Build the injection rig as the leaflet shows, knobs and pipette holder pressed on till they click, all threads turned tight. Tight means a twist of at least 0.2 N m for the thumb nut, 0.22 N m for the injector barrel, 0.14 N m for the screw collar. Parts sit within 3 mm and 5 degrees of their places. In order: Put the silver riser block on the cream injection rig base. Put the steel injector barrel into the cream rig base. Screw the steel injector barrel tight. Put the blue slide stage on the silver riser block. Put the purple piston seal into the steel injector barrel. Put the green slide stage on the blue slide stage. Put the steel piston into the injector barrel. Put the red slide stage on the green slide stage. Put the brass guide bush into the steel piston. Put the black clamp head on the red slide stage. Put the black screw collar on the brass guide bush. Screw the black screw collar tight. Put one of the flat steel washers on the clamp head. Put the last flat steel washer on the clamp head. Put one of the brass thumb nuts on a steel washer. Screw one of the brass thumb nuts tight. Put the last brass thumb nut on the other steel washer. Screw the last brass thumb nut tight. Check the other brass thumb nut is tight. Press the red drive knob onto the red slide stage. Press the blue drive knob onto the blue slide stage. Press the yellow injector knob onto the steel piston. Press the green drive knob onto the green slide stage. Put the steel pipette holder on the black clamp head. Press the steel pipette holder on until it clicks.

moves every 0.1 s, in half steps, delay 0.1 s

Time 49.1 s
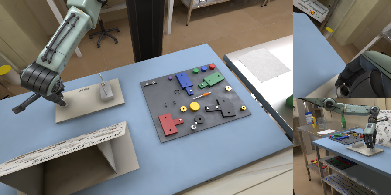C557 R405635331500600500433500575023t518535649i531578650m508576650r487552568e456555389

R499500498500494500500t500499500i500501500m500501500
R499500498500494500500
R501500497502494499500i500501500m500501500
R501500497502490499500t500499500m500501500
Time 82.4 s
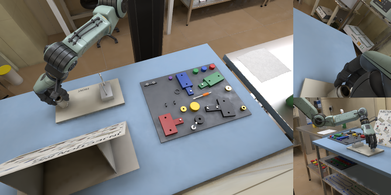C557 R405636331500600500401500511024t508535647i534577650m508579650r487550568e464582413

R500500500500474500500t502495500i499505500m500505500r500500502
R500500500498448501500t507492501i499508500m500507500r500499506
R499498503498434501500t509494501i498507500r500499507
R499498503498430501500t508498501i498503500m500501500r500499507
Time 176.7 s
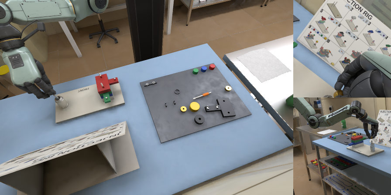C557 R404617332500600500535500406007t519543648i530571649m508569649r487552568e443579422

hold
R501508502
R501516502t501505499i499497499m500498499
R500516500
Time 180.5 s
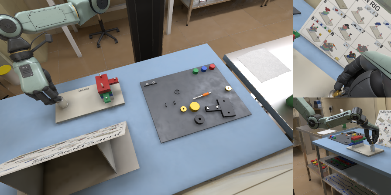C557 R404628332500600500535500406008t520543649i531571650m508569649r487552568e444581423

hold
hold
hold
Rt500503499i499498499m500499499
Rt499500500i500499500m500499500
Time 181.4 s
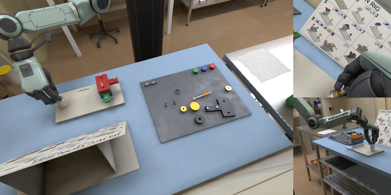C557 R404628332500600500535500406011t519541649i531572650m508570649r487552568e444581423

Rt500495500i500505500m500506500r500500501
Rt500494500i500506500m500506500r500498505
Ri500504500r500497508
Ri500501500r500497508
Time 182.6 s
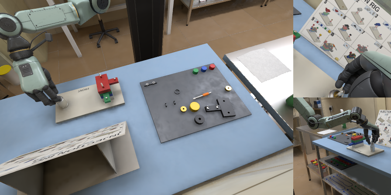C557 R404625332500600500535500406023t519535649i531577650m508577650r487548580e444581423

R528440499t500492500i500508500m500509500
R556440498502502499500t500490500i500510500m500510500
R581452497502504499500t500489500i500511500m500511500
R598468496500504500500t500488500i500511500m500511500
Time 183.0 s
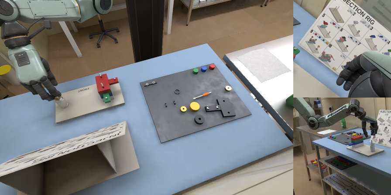C557 R415613331500600500534500406046t519524649i531589650m508589650r487548580e449583423

R605482497500504500500t500488500i500511500m500511500
R607488497502504499500t500488500i500511500m500511500
R607492497501504497500t500489500i500511500m500511500
R607494497499504498500t501489500i500511500m500511500
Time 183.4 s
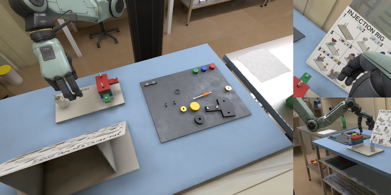C557 R439609331500600500530500405075t519509649i531603650m508603650r487548580e461589427

R606496495500504500500t501489500i500511500m500511500
R606498495502504499500t500491500i500509500m500508500
R605502497501504497500m500505500
R607504497499504498500
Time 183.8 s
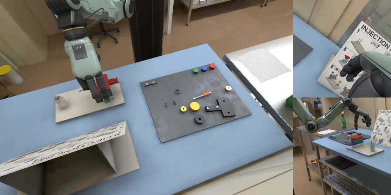C557 R463609330500600500527500404098t519498649i531615650m508614650r487548580e472593430

R607506497500504500500
R606504495500504500500
R605506497499504498500
R605506497499504498500
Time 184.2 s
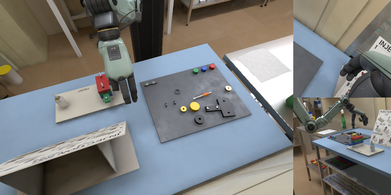C557 R487610329500600500523500403099t519497649i531615650m508615650r487548580e481594432

R604508496499504498500
R605510497500504500500
R607512497500504500500
R606512495499504498500
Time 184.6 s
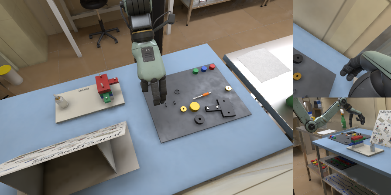C557 R511612328499600500520500402099t519497649i531615650m508615650r487548580e490594432

R605512497499504498500
R605512497499504498500
R605516497500504500500
R604518496500504500500
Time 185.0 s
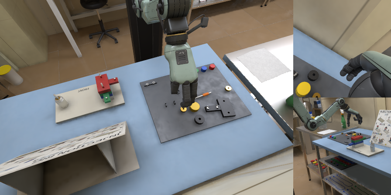C557 R534616327500600501516501401099t519497649i531615650m508615650r487548580e499593430

R604516496497504499500
R605518497497504499500
R605522497499504498500
R601526497499504498500
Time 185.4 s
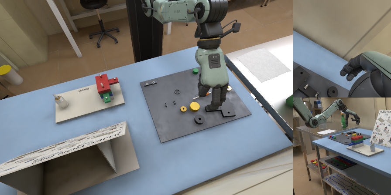C557 R558620326500600500513500401099t519497649i531615650m508615650r487548580e509589427

R594528496499504498500
R585530497499504498500
R566534498499504498500
R545534499
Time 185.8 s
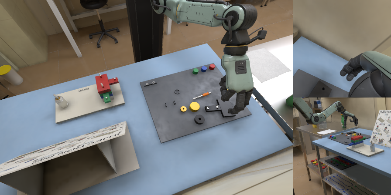C557 R577627326500600501509501400099t519497649i531615650m508615650r487548580e519584424

R522522500
hold
R497500499
hold
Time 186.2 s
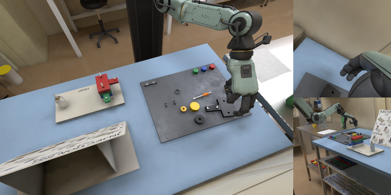C557 R580630326500600500509500400099t519497649i531615650m508615650r487548580e520583423

hold
hold
R500524500499502503500
R498548501
R498554501
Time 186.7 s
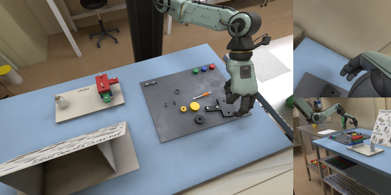C557 R580634326499600500508500400099t519497649i531615650m508615650r487548580e521583424

R497548499
R498538501
R500528500
R500514500
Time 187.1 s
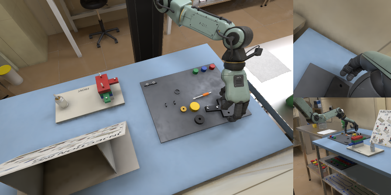C557 R579644326499600500508500400099t519497649i531615650m508615650r487548580e520583424

R500504500
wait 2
Rt500502500i500496500m500496500
Rt500504500i500495500m500495500
Ri500495500m500495500
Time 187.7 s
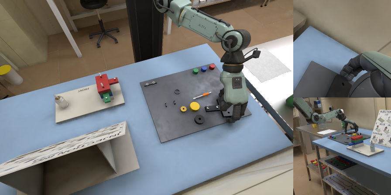C557 R580645326499600500508500400096t519498649i531613650m508614650r487548580e520583424

Rt500504500i500495500m500495500
Rt500504500i500495500m500495500
Ri500495500m500495500
Rt500503500i500495500m500495500
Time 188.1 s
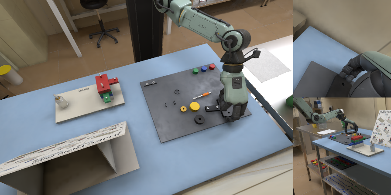C557 R580645326499600500508500400085t519503649i531607650m508608650r487548580e520583424

Rt500503500i499500500m500495500
Rt500499500i500501500m500495500
Rt500506500i500496500m500497500r500500499
Rt501516500i500491500m500493499r500500496
Rt501524499i499488500m500490499
Rr500500496
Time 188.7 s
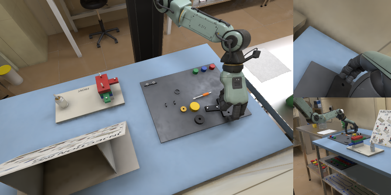C557 R580645326499600500508500400080t519506649i531605650m508605650r487548577e520583424

Rt501523499i499487500m500488499r500500497
Rr500500497
Rr500500497
Rr500501497
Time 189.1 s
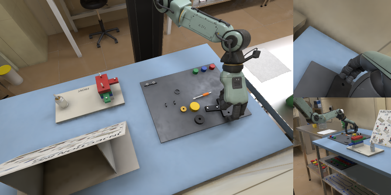C557 R580645326499600500508500400079t519506649i531604650m508605650r487548573e520583424

R496488502
R492468501500498500500r500501497
R476454504
R449448508500498500500
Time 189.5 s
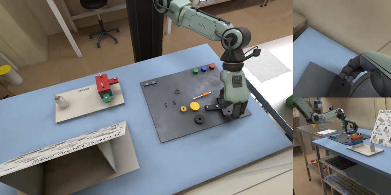C557 R578640326500600499509499400079t519506649i531604650m509605650r487550570e518585425

R427450511500496500500r500501498
R412454513500494500500
R408460514503494501500
R407464515503496501500r499501500
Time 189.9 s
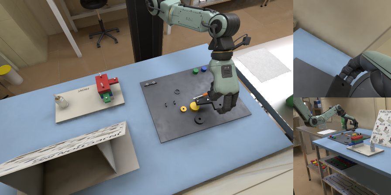C557 R561630329500600499512499401079t519506649i531604650m509605650r487551568e508591431

R406466513501496502500
R404468514501494502500
R402470515
R402472515502496499500
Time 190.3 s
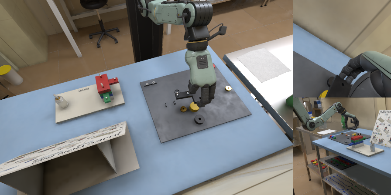C557 R540622332500600499516499401079t519506649i531604650m509605650r486551568e498595437

R402472515502494499500
R402474515501496502500
R402476515501496502500
R402476515503496501500
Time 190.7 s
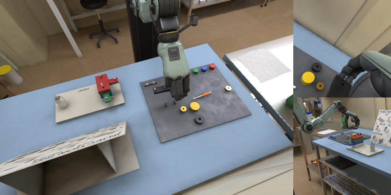C557 R519616335500600499520499402079t519506649i531604650m509605650r486551568e490597440

R401478513503496501500
R401478513501496502500
R400480516501494502500
R400482516
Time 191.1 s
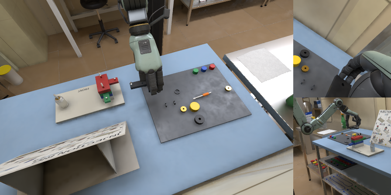C557 R497612338500600499523499403079t519506649i531604650m509605650r486551568e484598442

R400484516501496502500
R402486515501496502500
R402488515500496500500
R402490515500496500500
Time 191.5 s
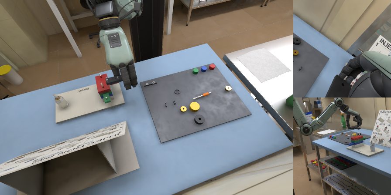C557 R475608342500600499527499404079t519506649i531604650m509605650r486551568e477597441

R408496514503496501500
R418502512503496501500
R435510510501496502500
R453520507
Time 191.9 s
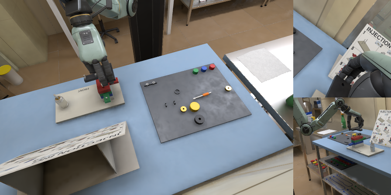C557 R455608345501600500530500405079t519506649i531604650m509605650r486551568e470596440

R474520504
hold
R500500500
hold
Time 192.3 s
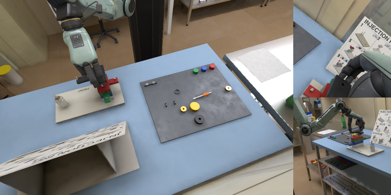C557 R450611346500600500531500405079t519506649i531604650m509605650r486551568e469596440

hold
R500508500499500503500
R500516500498500505500
R501516502498502505500
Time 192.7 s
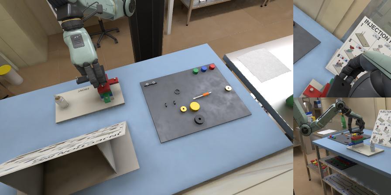C557 R450613346499600500531500405079t519506649i531604650m509605650r486551568e470597442

R503512501
R502510499
R499508498
hold
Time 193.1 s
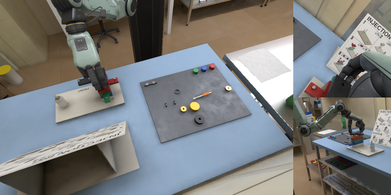C557 R450616346497600499530500405079t519506649i531604650m509605650r486551568e471597443

hold
R501500502
hold
hold
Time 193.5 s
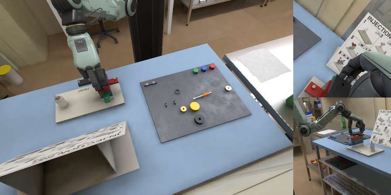C557 R450616346497600499530500405079t519506649i531604650m509605650r486551568e471597443

hold
R500512500
R500524500
R500526500
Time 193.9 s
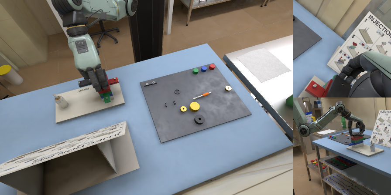C557 R450619346497600499530500405079t519506649i531604650m509605650r486551568e472598444

R500520500
R501512502
hold
hold
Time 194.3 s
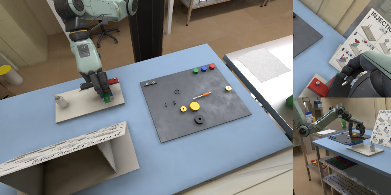C557 R450622346497600499530500405081t519505649i531605650m508605650r486551568e472598445

R500502500
Rt501518500i499490500m499491499
Rt500506500i500497500m500497500
Rt500499500i500501500m500501500
hold
Ri500501500m500501500
R500500500t500499500i500501500m500501500
Rt500498500i500503500m500503500
Rt500494500i500507500m500507500r500499503
Rt500496500i500506500m500505500r501498507
Rt500499500i500503500r501497508
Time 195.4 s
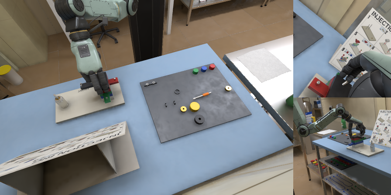C557 R450622346497600499530500405092t519500649i531611650m508611650r486551569e472598445

Rr501498507
R500498500r500499505
hold
R500498500
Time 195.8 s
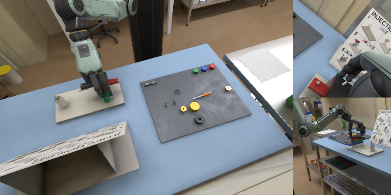C557 R450622346497600499530500405093t519500649i531613650m508612650r487548578e472598445

Rr500500501
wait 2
R500478500t500503500i500496500m500497500
R504456498500498500500t500507500i500493500m500493500
R517446495502496499500t500510500i500490500m500490500
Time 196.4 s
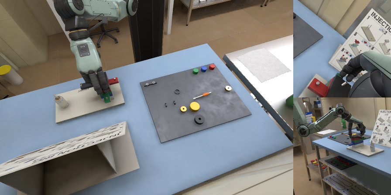C557 R450618346497600498530500405090t519501649i531610650m508611650r487548580e471597443

R536448487502492499500t500511500i500490500m500489500
R562466478500486500500t500511500i500489500m500489500
R585488471499482498500t500510500i500489500m500489500
R595500467501480497500t500510500i500495500m500495500
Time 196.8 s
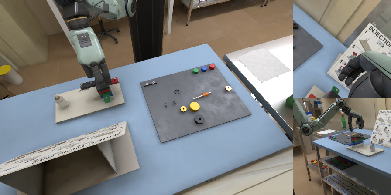C557 R461609342497600499538500407063t519515649i531597650m508597650r487548580e473596438

R595504467502480499500t500502500i500495500m500495500
R593506468499480498500t500502500i500497500m500497500
R593508468499480498500t500499500i500499500m500499500
R593508468499480498500t501506499i499497499m500497499r500501499
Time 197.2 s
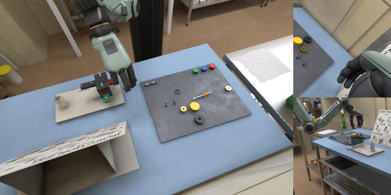C557 R482610335498600499552501414052t519520649i531591650m508591650r487548580e478594432

R593510468499480498500t500502500i500499500m500499500r500501500
R594514470499482498500t500504500i500498500m500498500
R593514468499482498500t500508499i500496500m500496499r500500497
R591514469499480498500t500499500i500501500m500501500r500499501
